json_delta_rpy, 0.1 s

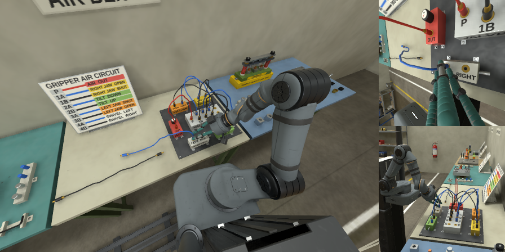R 359 40 91, 16 67 -73, 78 -53 -32, 25. Base. Head -13 55. Camera 11 153 714, 56 -13 -82, -22 -98 0

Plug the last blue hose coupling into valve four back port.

{"arm": {"position": {"x": -0.7, "y": -3.7, "z": 3.2}, "rotation": {"roll": 0.1, "pitch": 0.5, "yaw": -0.5}}}
